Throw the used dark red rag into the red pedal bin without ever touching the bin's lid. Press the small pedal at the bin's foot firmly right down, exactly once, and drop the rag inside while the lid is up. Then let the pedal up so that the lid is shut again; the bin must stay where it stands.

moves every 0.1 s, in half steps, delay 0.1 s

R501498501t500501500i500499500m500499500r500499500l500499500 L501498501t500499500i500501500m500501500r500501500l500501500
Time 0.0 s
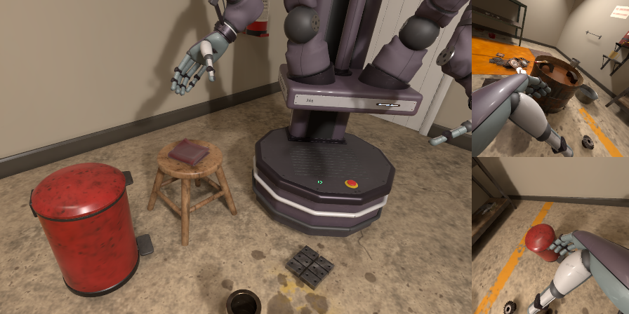C532 R474560433484565425422539550114t515476637i521609641m504609641r487610636l472611618e529448515 L615568368428554457447497585114t515524637i521391641m504391641r487390636l472389618e658461456

R495504506499500499500t500511502i500488500m500488500r500488500l501490503 L490502510t500489502i500512500m500512500r500512500l501510503
R486512515497498494500t500512502l501488502 L474508522503502500500t500488502l500512502
R471526528495496490500t500516501i500489500m500488500r500488500l500486501 L449516543506504500500t500484501i500511500m500512500r500512500l500514501
R456538541493494488500t500514500i500488500m500488500r500488500l500489500 L424524560509506503500t500487500i500512500m500512500r500512500l500511500
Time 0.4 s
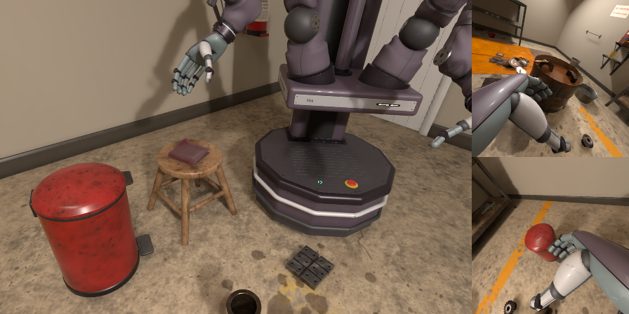C532 R473561434486564425423540549096t515487639i521598641m504598641r487599636l473599621e529448515 L613569369428555458447496585096t515513639i521402641m504402640r487401636l472401621e658461456

R448546553491494483500t500512500i500488500m500488500r500488500l500489500 L406528574511508502500t500488500i500512500m500512500r500512500l500512500
R444550560490494482500t500510500i500488500m500488500r500488500l500489500 L398534583514510502500t500489500i500512500m500512500r500512500l500511500
R452544554491494483500t500504500i500495500m500495500r500495500l500496500 L409530574513510501500t500496500i500505500m500505500r500505500l500504500
R465532544494496489500t500503500i500495500m500495500r500495500l500496500 L430522557510508501500t500497500i500505500m500505500r500505500l500503500
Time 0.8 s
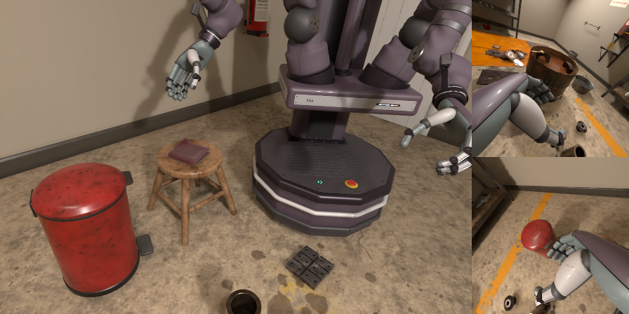C532 R465569442495561421426550544064t515503640i521582641m504583641r488583636l473584621e524449512 L597574382425557465451489587064t515496640i521418641m504418641r488417636l472416621e649461456

R477522533497496492500i500496500m500496500r500496500 L450516541508506500500i500504500m500504500r500504500
R484516526497498494500t499500500i500499500m500499500 L464510532507504501500t500498500
R487516523497498494500t500507500i500496499m500498499 L468510528506504500500t500494500i500504499
R487516523498498496500t500499500i500499500m500499500e482506502 L470510526506504500500t500501500i500501500
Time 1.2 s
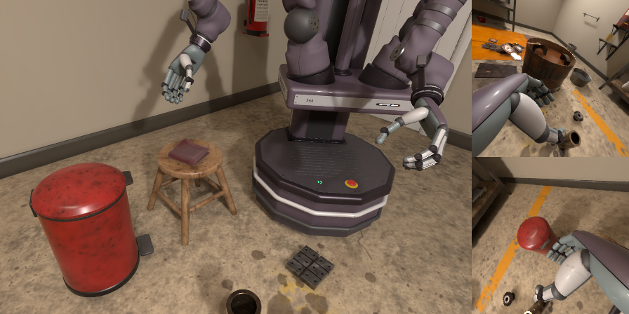C532 R462572447499560420427554542061t515504640i521580641m504580641r488579636l473582621e521450511 L590577388424558469453486587058t515495640i521421641m504421641r488421636l472418621e646461456

R485516522498498496500t500506500i500495500m500497500e482506505 L470510526506504500500t500495500i500504500m500502500
R484514523498498496500t500498500i500501500m500500501e483506506 L467508527506504500500t500502500i500499500m500500499
R484514523497496494500e483504506 L467508527507504501500m500499500
R481516526497498494500m500501500e482504508 L466510528507506501500m500499500
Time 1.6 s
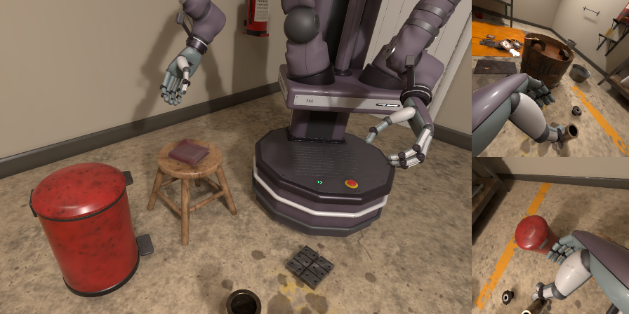C532 R460575449502559420428557540055t515508640i521577640m504578641r488579636l473582621e519452511 L585578392424559472455483588055t515492640i521423640m504422640r488421636l472418621e643461456

R481518526497498494500e482504510 L467510529507506501500
R481518529497496494500e479506516 L467512529507506501500e473502499
R478520532497496492500e473510526 L463512531507504501500e469502498
R472530545497494489500e457520555 L445518544510508501500e459504500
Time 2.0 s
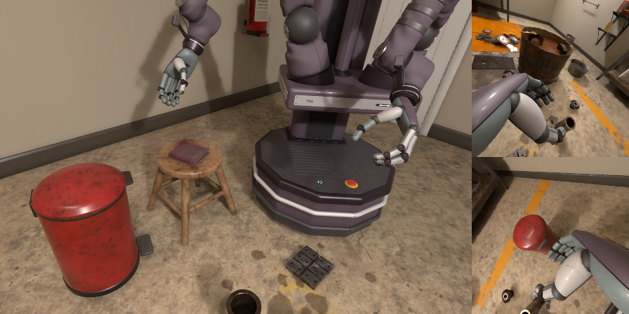C532 R457576453504558419429559538058t515506640i521578640m504579641r488579636l473582621e515453513 L578581397423559478458479588058t515494640i521422640m504421640r488421636l472418621e638462457

R467544559495492485500e445536588 L424524560516510501500e452508502
R461552571495490482500e437552611 L406530574521514501500e442510506
R454554575494490483500e438564625 L398534580524516501500
R452554578492488482500e439576635 L395536583525518499500
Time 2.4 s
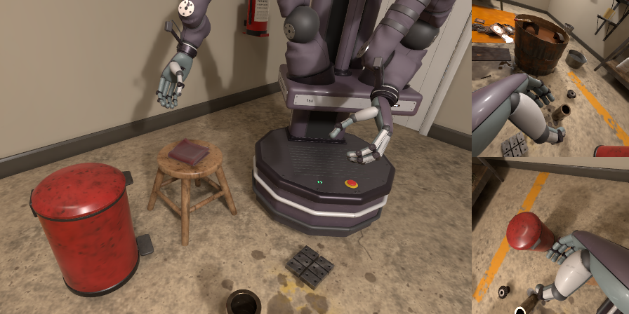C532 R453583462512557418433565535058t515506640i521578640m504579641r488579636l473582621e508459524 L565585407421561488464470588058t515494640i521422640m504421640r488421636l472418621e630463457

R452556584494488480500 L392536583528518499500
R456556585495486482500 L394538584528520499500
R463548583498488484500 L395538583530520500500
R469546583498488484500 L397538581533520500500
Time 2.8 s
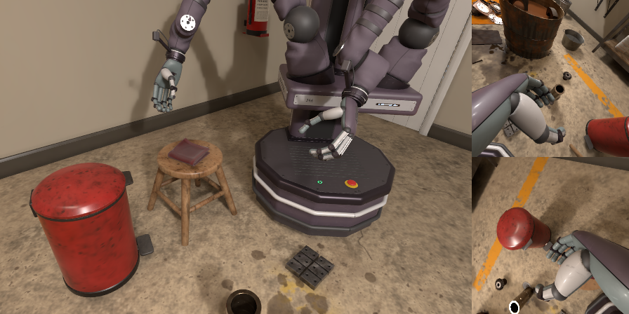C532 R446591474524552418438573528058t515506640i521578640m504579641r488579636l473582621e500472544 L548591421421561505473457586058t515494640i521422640m504421640r488421636l472418621e620467458

R472544583498488484500 L394538581533522500500
R473544584498486484500 L394538581534522499500
R473542584500486486500 L392540580534524499500
R474542583498484487500 L392540580537524499500
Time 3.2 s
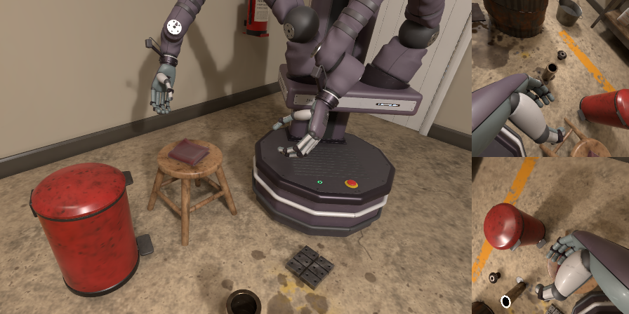C532 R442598487534549419442578523058t515506640i521578640m504579641r488579636l473582621e497484557 L531598435423559525482442580058t515494640i521422640m504421640r488421636l472418621e608472461

R477540583498484487500 L392540580537526499500
R477540583498484487500 L394540581540526499500
R479540584498484487500 L395542580540526499500
R479540584500482489500 L396542578540526499500
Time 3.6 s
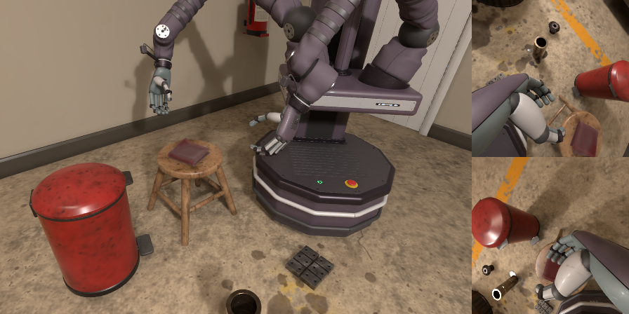C532 R439604500544545422446582518058t515506640i521578640m504579641r488579636l473582621e495497565 L514604448429551548492427567058t515494640i521422640m504421640r488421636l472418621e595481464

R482538584500482489500 L395542577540528499500
R483538585501484490500 L398542577537526499500
R486536583500488492500 L399542575534524499500
R490532575 L413536569523516499500
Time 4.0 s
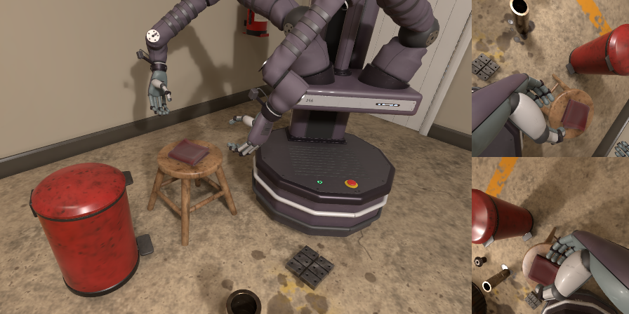C532 R436611514553543427450585513058t515506640i521578640m504579641r488579636l473582621e493508569 L498610462437540567500414551058t515494640i521422640m504421640r488421636l472418621e584495465

R492524561 L431528556
R496514540500498500500 L456516538
L475508521501500501500
L490502507501500501500
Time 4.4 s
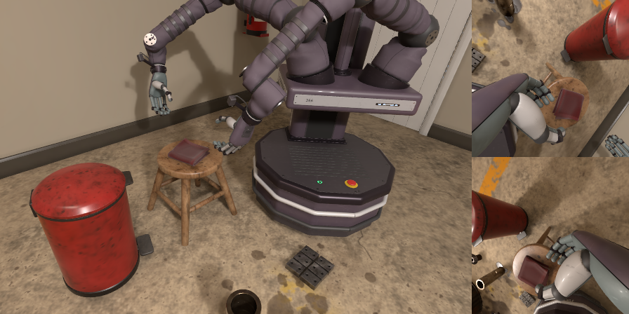C532 R435614522555542427450586512058t515506640i521578640m504579641r488579636l473582621e493513571 L489614469440536571502412547058t515494640i521422640m504421640r488421636l472418621e579503469

hold
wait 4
R501496499 L501498499
hold
hold
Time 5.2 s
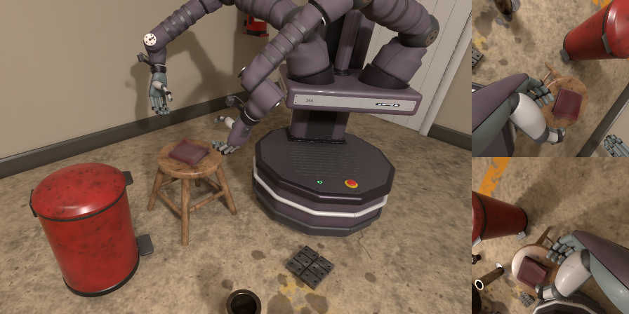C532 R435614522555542428450586512058t515506640i521578640m504579641r488579636l473582621e493513571 L488614469440536572502411546058t515494640i521422640m504421640r488421636l472418621e579503469

hold
L503498500
R503506500e502514504 L503506500e500508500
R503518500e502528504 L503518500e500522500
R503538500e500546503 L501538499e500540500
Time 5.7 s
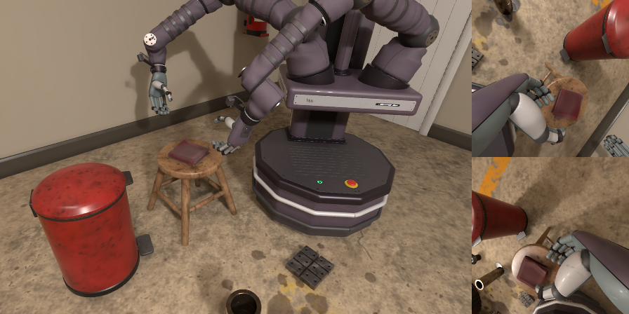C532 R435614522555542428450586512058t515506640i521578640m504579641r488579636l473582621e493513571 L488614469440536571502411546058t515494640i521422640m504421640r488421636l472418621e579503468

R501554499e497560500 L501556499e499556499
R500564500e496568499 L501566499e497566497
R500566500e496568499 L500566500e496568499
R500560500e496564499 L500560500e497562500
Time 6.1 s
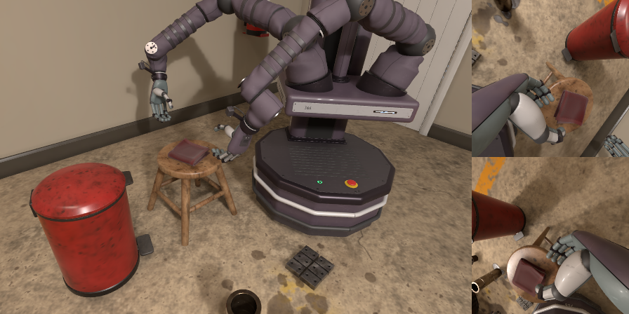C532 R435624522555542428450586512058t515506640i521578640m504579641r488579636l473582621e493524572 L489624469440536572502411546058t515494640i521422640m504421640r488421636l472418621e579513468

R500554500e499560499 L500554500e499558501
R500554500e499560499 L501556501e499558501
R501554499e499560499 L503556500e499558501
R501552499e499558499 L503554500e499556501
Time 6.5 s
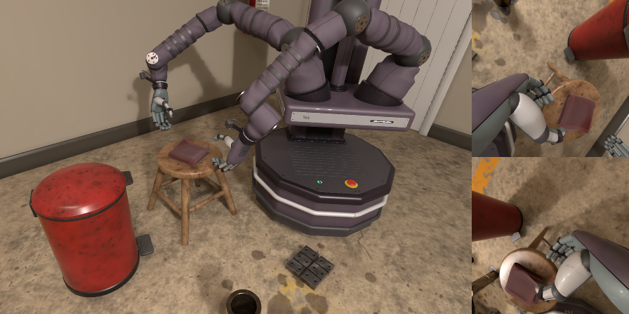C532 R435633522555542428450586512058t515506640i521578640m504579641r488579636l473582621e493533572 L488633469440536572502411546058t515494640i521422640m504421640r488421636l472418621e579522468

R501546499e499552499 L501546499e500550503
R500534500e501542499 L500532500e502540504
L500518500
L500506500
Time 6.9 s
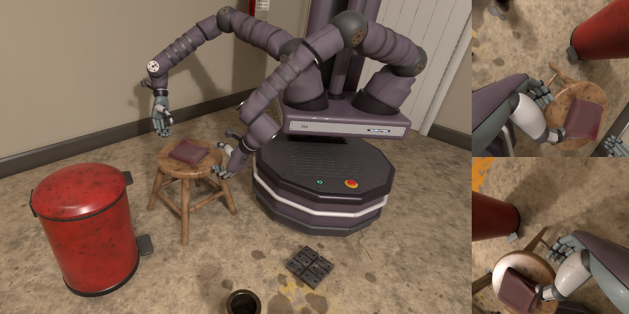C532 R435640522555542428450586512058t515506640i521578640m504579641r488579636l473582621e493539572 L489640469440536571502411546058t515494640i521422640m504421640r488421636l472418621e579529468

hold
hold
R504498493500502500500 L495500485500504500500
R505500483500506500500 L492502471500506500500
R505518480500508500500 L489518465500506500500
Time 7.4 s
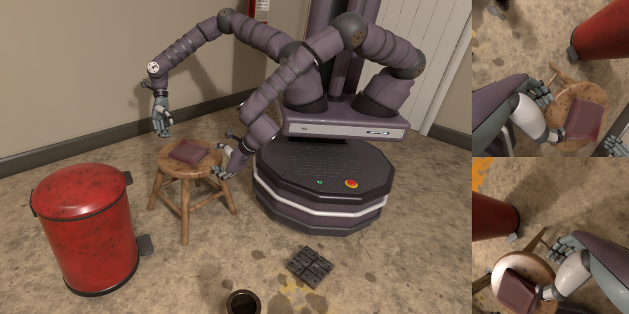C532 R435640522554542427450586512058t515506640i521578640m504579641r488579636l473582621e494539571 L488640468441536572503411546058t515494640i521422640m504421640r488421636l472418621e579530468

R505540483 L491540469500506500500
R505562489 L494562483
R505572491 L494574495
R511566485 L489568509
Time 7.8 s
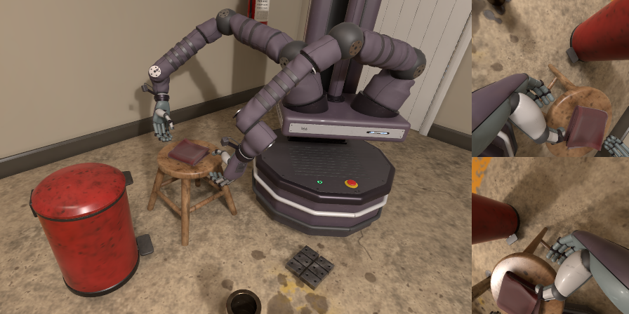C532 R436645519552542426451586514058t515506640i521578640m504579641r488579636l473582621e493542571 L487645464443536574504411546058t515494640i521422640m504421640r488421636l472418621e578537466

R519554480 L481554520
R530532468 L471532533
R536516462 L463516542
R536504465 L463506542
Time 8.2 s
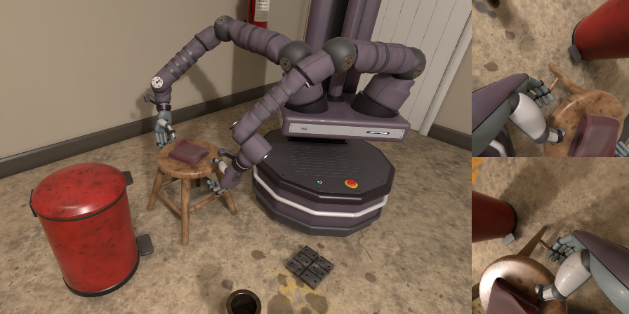C532 R438654515552542426451586514058t515506640i521578640m504579641r488579636l473582621e491546571 L483654467443536574504411546058t515494640i521422640m504421640r488421636l472418621e574547468

R530500471 L469500536
R519498480 L479500522
R511498488
hold
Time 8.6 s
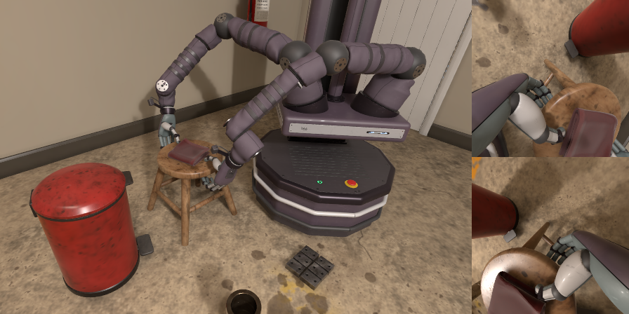C532 R443655511552542426451586514058t515506640i521578640m504579641r488579636l473582621e491544570 L479655473443536574504411546058t515494640i521422640m504421640r488421636l472418621e572549472

Rt500505500i500496500m500495500r500495500l500495500 L500498500t500495500i500504500m500505500r500505500l500505500
hold
Ri500495500m500495500r500495500l500495500 Li500504500m500505500r500505500l500505500
Ri500496500m500495500r500495500l500495500 Li500504500m500505500r500505500l500505500
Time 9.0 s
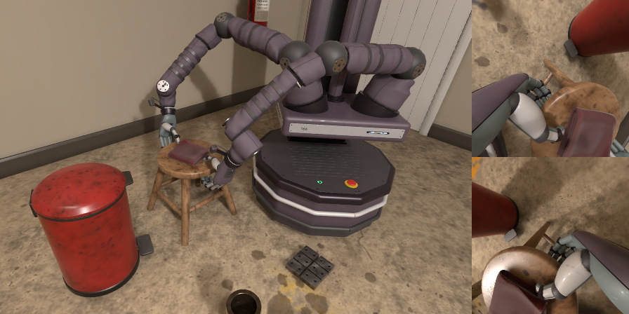C532 R443655511552542426451586514050t515510640i521575640m504574641r488575636l473577621e491544570 L478655473443536574504411546049t515490640i521426640m504426640r488425636l472422621e572549472

Rt500501500i500496500m500495500r500495500l500495500 Lt500499500i500504500m500505500r500505500l500505500
Rt500501500i500496500m500495500r500495500l500495500 Lt500498500i500504500m500505500r500505500l500505500
Rt500503500i500496500m500495500r500495500l500495500 Lt500497500i500504500m500505500r500505500l500505500
Rt500503500i500501500m500495500r500495500l500495500 Lt500497500i500499500m500505500r500505500l500505500
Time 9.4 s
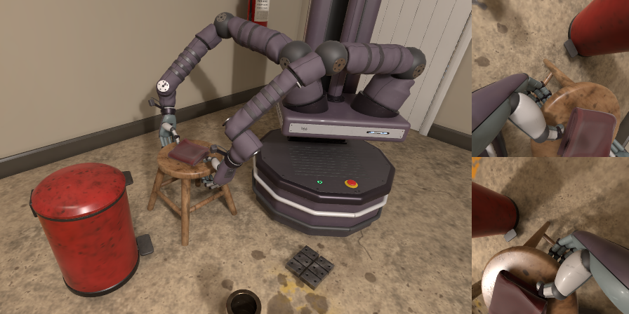C532 R443655511552542426451586514043t515512640i521571641m504568641r488568636l473571621e491544570 L478655473443536574504411546042t515488640i521429640m504432640r488432636l472429621e572549472

Rt500504500m500495500r500495500l500495500 Lt500496500m500505500r500505500l500505500
Rt500505500m500498500r500495500l500495500 Lt500495500m499500500r500505500l500505500
Rt500505500m500500499r500495500l500495500 Lt500495500m500499500r500505500l500505500
Rt500505500m500500499r500495500l500495500 Lt500495500r500505500l500505500
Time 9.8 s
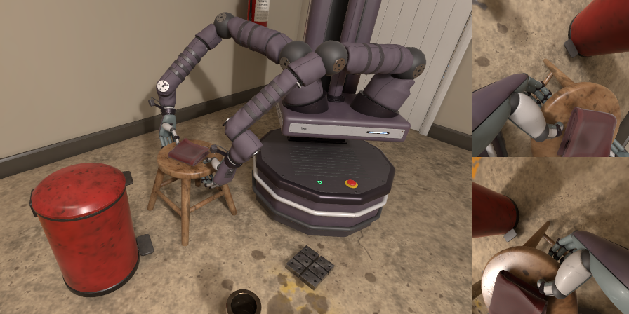C532 R443655511552542426451586514037t515516640i521572640m504565641r488562636l473565621e491544570 L478655473443536574504411546037t515484640i521428640m504435641r488438636l472435621e572549472

Rt500505500r500500499l500495500 Lt500495500r500501500l500505500
Rt500507498i500496499m500497499r500503499l500503500 Lt499500500r500500499l500505500
Rt501520495i499489498m500493498r500502499 Lt500488498i500506499m500504499r500497499l500494500
Rt502532490i499483495m500490496r500498499l500503499 Lt502475493i499514497m500508497l500493500
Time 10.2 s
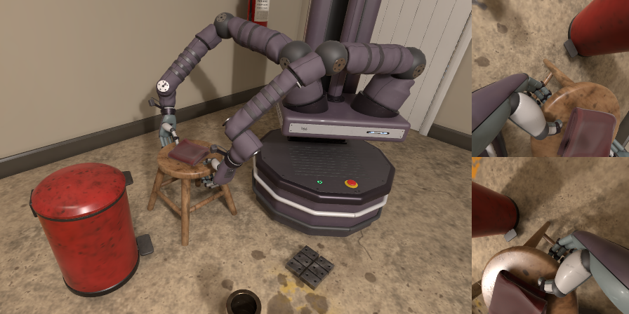C532 R443655511552542426451586514033t516520639i521571640m504565641r487563636l473564621e491544570 L478655473443536574504411546034t515480640i521428640m504434641r487438636l472441621e572549472

Rt501525493i499487496m500491497 Lt503465488i499519495m500511496r500500499
Lt502470490i499516495m500510496r501503499
Rt501522494i500488497l500499500 Lt502468489i499518494m501511496r501504499
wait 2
R500490500t501524494i500487497 L501492499r500502499
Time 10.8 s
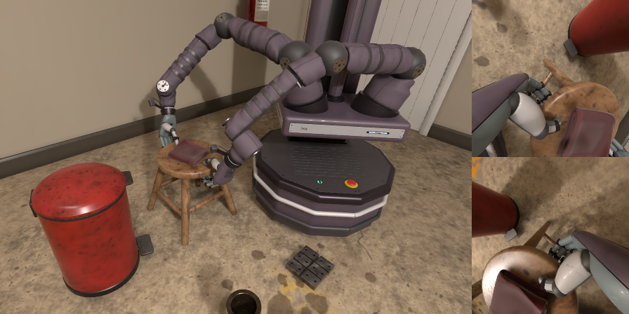C532 R443655510552541425451586514030t516522639i521570640m504564640r487562635l473565620e491544570 L478655473443535574504411546028t516476639i520430640m504435641r488438635l472434621e572549472

R500480500t501527492i499485496m501490496 L501480499
R501462493t501525493i499486496 L504464493
R501446482t500525492i499483494m501488495r501496499 L506446481t502470489i500519494m500512495r500504499
R504430463501498501500t500525492i500479494m501485494r501493498l500497499 L510428466499496501500t501473490i500522493m500515494
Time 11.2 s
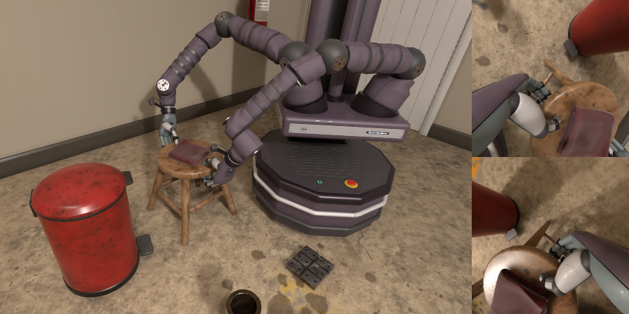C532 R444652509552541425451586514028t516526638i520572641m504567642r487564636l472566621e492541570 L479653472443536574503411546028t516472638i520427641m504432642r487434637l472434621e573546472

R505418447501496501500t501526491i500478493 L514418447499494501500
R512426426501492501500 L525422430499492501500t501475491r501508497
R514436409501492501500t501526491i499479493r501492497 L533432415500492500500
R518454393501490501500 L536448403500490500500
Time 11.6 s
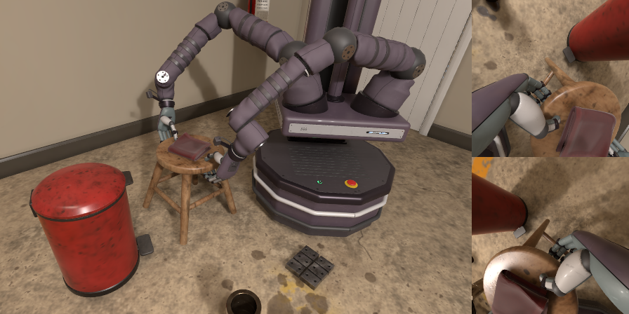C532 R445641499555541427451586512028t516526638i521572641m504567642r487564637l472566621e491532566 L482642463440535572503411546027t516472638i521427641m504432642r487434637l472434621e577537468

R520466382501490501500 L540464393499488499500
R520478373501488501500 L542478388499488499500
R521486372501488501500 L543486387497488500500
R520490376501490501500 L542490391499488501500
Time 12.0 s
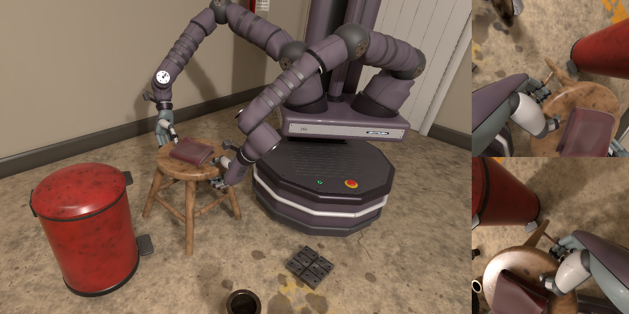C532 R449638480559541431450586509028t516526638i521572641m504567642r487564637l472566620e486528557 L488638446436536568499411546027t516472638i521427641m504432642r487434636l472434621e582535460

R519492386501490501500 L538490398499490501500
R515492399501492501500 L534490411500490500500
R513492416503492503500 L529492425499492499500
R509492437t500526491m500484493l501498500 L522492444
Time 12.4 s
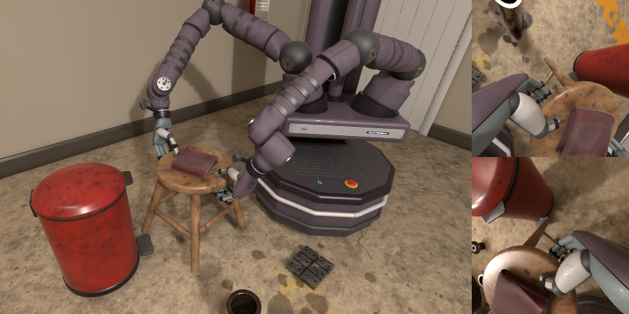C532 R452638463563541434450587506028t516526638i521572641m504567642r487564637l472566620e480528547 L493638431432535565497411546027t516472638i521427641m504432642r487434636l472434621e586537454

R506492459 L517492461t501476492m501517493
R502492477 L511492477
R500492489500500503500 L507492490500498500500
L504492496
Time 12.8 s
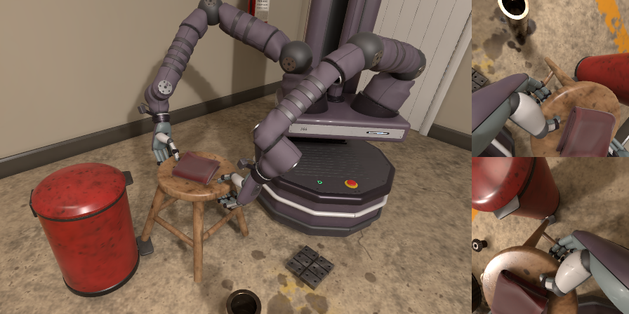C532 R454638458564541435450586505028t516526638i521572641m504567641r487565637l473567621e479528543 L495638426432535564497411546027t516472638i521427641m504432642r487434636l472434621e587539452

R499494501501500501500t500525492l500497499
R497492503
hold
hold
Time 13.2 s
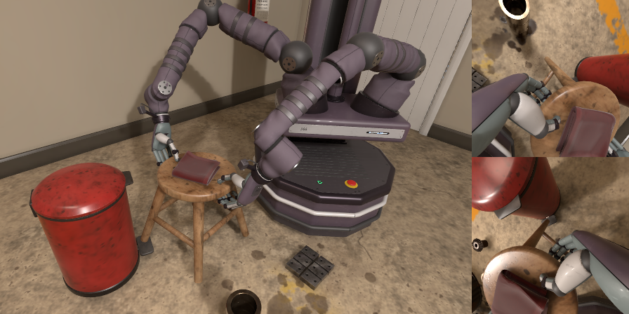C532 R454638457564541435450586505028t516526638i521572641m504567641r487564637l472567620e479528543 L495638426431535564496411545027t516472638i521427641m504432642r487434636l472434621e587539452

R502500507500500503500 L507498504496500502500
R507508512499500504500 L513506509494500503500
R515520522496500507500 L519518518492500503500
R519530529493500510500 L523528525490500505500
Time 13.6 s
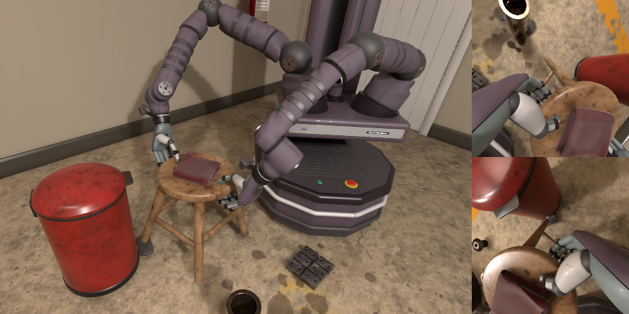C532 R455640459564541435449586504028t516526638i521572641m504567641r487564637l472567620e479530545 L496640428431535563498412547027t516472638i521427641m504432642r487434636l472434621e588538452

R524536533490502510500 L528534529488500507500
R525538535489502512500 L529536530486500509500
R525532535489502512500 L528532529486500509500
R522526532490500510500 L525524529486500509500
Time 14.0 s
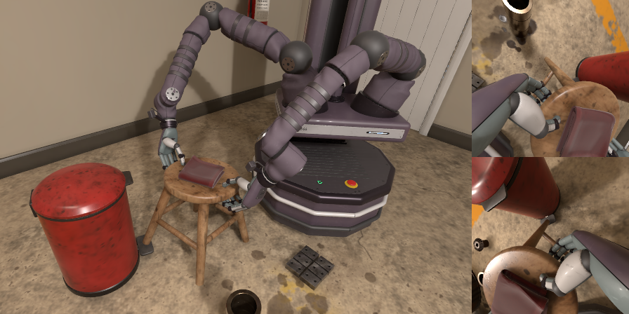C532 R458646463561539432445584499028t516526638i521572641m503567641r487564636l472567620e480534551 L499647432429536561501415552027t516472638i521427641m504432642r487435636l472434621e590537449

R518518528493500510500t499525492r501492496l501498500 L522516523
R513512521495500509500 L518510519492500506500t500477493m500517492r501509496
R507510512 L513510509
R503514506500500503500e497516503 L509516503497500500500
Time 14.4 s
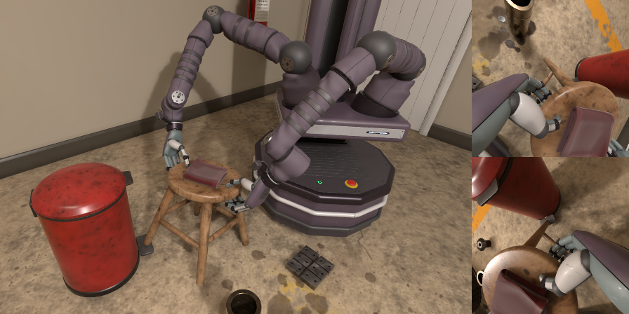C532 R460649466560538430442581495028t517525639i521571641m504566641r487563635l473566621e482538556 L501649435428536559505417556028t516473639i521428641m503434641r487436635l472434621e593537446

R497516497506500500500t497526492l500498500e488514486 L501518496501500496500
R493518490508500497500e482510472 L497522489504500493500t499473491i499520493m501514494r501505498e469528518
R488520483511500497500t497530491i499483494m501489494r501496499l499500500 L491524483505500491500
R487522479513502495500 L488524481507500490500t499470490i499517494m501511495r500503499
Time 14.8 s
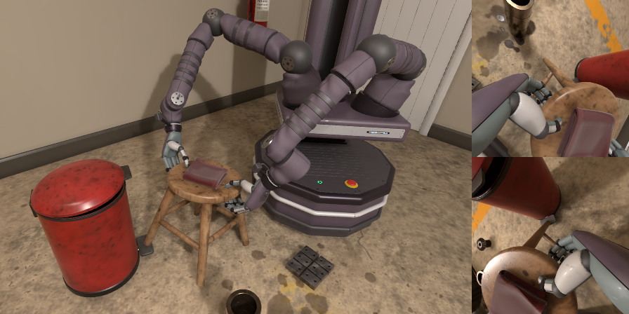C532 R459651465561538431443582495029t517521639i521567640m504562640r488560634l473564621e480540555 L500650433428535560504416554028t517477639i521432640m504437640r488439634l472434621e591540447

R487522479511502497500i500485495m501491495r500498500 L490524482507500490500
R490522482511502497500t496532491r500499500 L491524486505500489500
R493520488510500498500 L495522490504500490500
R497518492508500500500r500501500 L497520494503500491500
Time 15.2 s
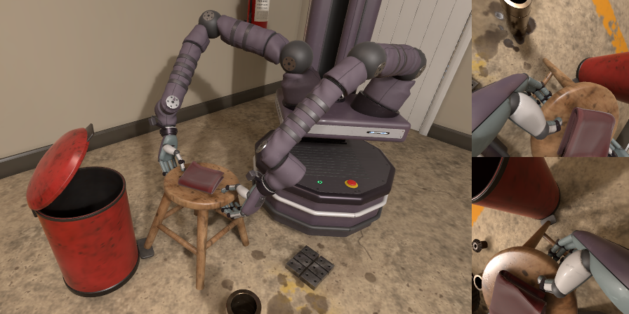C532 R456652461562539432446584499029t518521639i521567640m505562640r488560635l472564620e477541549 L497652430429535561502414551027t518476639i521431640m504436640r488439635l472434621e588545449

R501514496507500501500 L503518500
R504512501t494532490r500499499 Lt497470490
hold
hold
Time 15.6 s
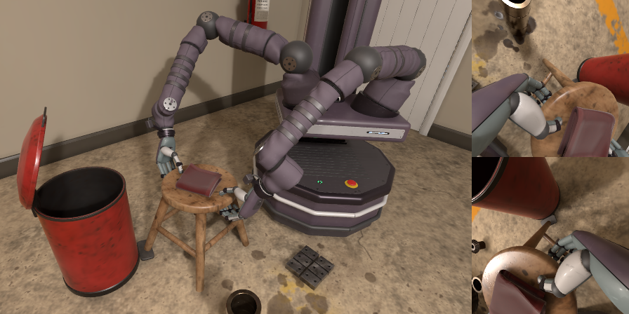C532 R455653460562539432447585500029t518522639i522568640m505563640r488561635l472564620e476541547 L496653428429535561501413550027t518476639i521431640m504436640r488439635l472434621e587547449

Lt496471491
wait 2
R507506507 L510508510
R509506505t496523494i499488496m500493496r500499500 L510504510
Rt498508499i500496499m500497499
Rt500499500i500501500m500501500r500501500l500501500 Lt495472491m500512494
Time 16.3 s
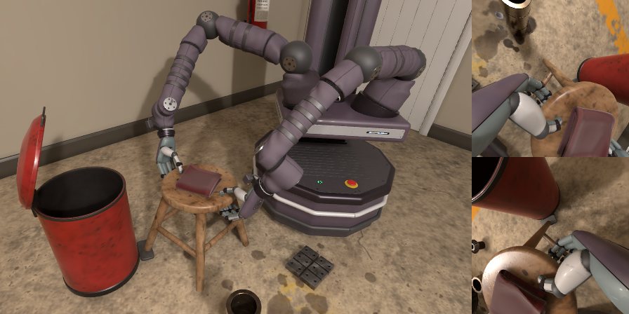C532 R455653460562540433447585500029t519521639i522568640m505563640r488561635l472564620e476541547 L496653429429535561501413550027t518475639i521430640m504435641r487438635l472434621e587547450

Rt499497500i500503500m500503500r500503500l500504500
Rt498496500i500505500m500505500r500506500l500506500
Rt496493500i500506500m500508500r500510501l500510500
Rt495493500i500501500
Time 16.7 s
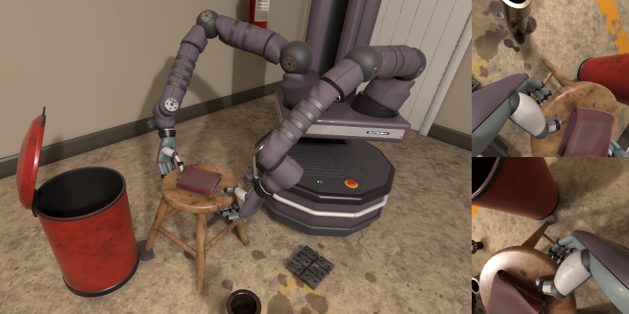C532 R456654461562541433446584501039t519516639i522572640m505567640r488565635l472570621e476540547 L497653429429535561501413550028t517475639i521430640m504435640r487438635l472434621e587546450

Rt495494500m499504500r500506501 Lt494473492i500519494m501513494
R500498503t498493500i499504500m499507500r500509500l500507500
R488496513t500493500i499508500m500509500r500509500l500508500
R471494525
